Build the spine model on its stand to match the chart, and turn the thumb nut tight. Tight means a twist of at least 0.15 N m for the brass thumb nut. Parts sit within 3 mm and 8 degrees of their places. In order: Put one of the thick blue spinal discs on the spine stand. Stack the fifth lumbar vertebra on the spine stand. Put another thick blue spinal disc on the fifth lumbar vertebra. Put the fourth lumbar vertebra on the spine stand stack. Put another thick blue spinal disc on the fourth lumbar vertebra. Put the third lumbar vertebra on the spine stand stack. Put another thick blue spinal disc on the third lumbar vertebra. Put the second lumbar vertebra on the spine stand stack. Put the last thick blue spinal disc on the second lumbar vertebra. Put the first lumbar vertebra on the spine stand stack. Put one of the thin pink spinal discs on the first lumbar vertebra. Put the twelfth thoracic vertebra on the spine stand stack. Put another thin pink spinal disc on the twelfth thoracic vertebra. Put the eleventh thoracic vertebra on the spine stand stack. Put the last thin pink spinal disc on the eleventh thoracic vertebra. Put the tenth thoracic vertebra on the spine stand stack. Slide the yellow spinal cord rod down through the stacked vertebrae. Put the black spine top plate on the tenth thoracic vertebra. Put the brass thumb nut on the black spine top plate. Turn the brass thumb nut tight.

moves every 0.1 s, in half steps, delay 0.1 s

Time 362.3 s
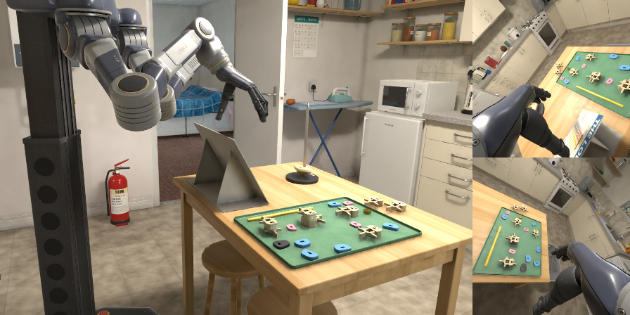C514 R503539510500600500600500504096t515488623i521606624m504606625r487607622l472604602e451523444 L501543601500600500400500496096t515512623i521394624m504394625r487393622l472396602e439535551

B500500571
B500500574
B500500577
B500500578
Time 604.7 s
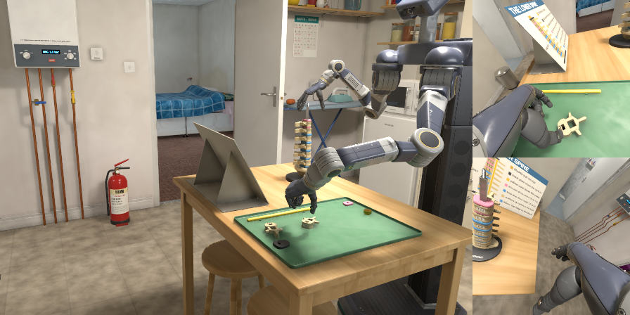C514 R591561732500600500400500494096t515488623i521606624m504606625r487607622l472604602e675560746 L552616540520593531584500445032t514486624i515421625m506457570r490459561l478460555e635563526

L456486484506450499500m500499503l500500502
L458492483506448499500r500500502
L459494485506448499500r500500502
L457498486506448501500l501500501
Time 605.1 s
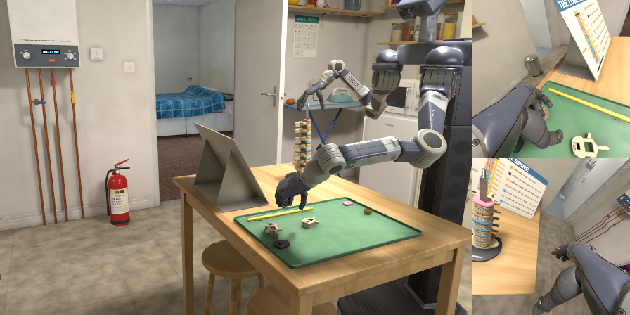C514 R591561732500600500400500494096t515488623i521606624m504606625r487607622l472604602e675560746 L541613537508591541598500481033t514486624i515421625m506456574r490459564l478460558e637564525

L454504484506450501500r500501501
L457510486504454501500e495502505
L463516486504460501500r500501501l500501501
L474520491502472502500
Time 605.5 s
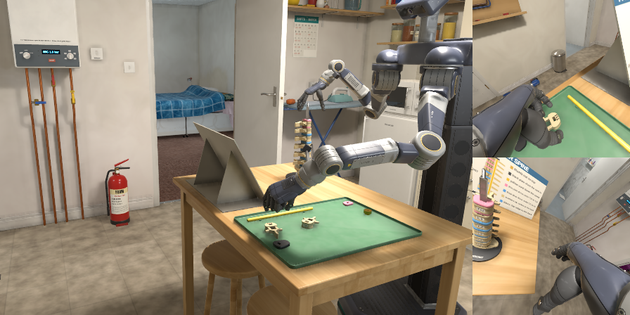C514 R591561732500600500400500494096t515488623i521606624m504606625r487607622l472604602e675560746 L530615534492589545598500518033t514486624i515421625m506456574r490460566l479460559e637565527

L487522494500484500500
L496514499500494500500
L500504500
hold
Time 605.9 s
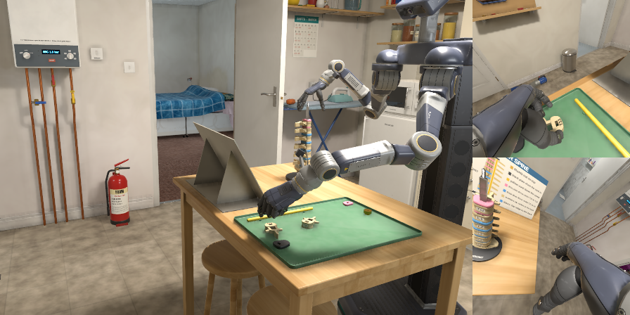C514 R591561732500600500400500494096t515488623i521606624m504606625r487607622l472604602e675560746 L527619533487588545596500528033t514486624i515421625m506456574r490460566l478461560e636566529

hold
L504518499
L504536499
L502542500
L502538500
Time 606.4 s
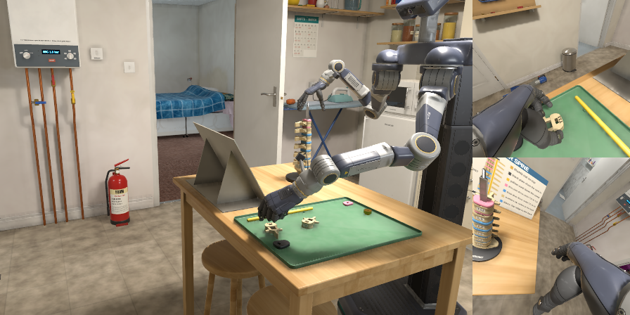C514 R591561732500600500400500494096t515488623i521606624m504606625r487607622l472604602e675560746 L527623532487589545596500528033t514486624i515421625m506456574r490460566l478461560e635567530

L502528500
L502516500
L502506500
hold
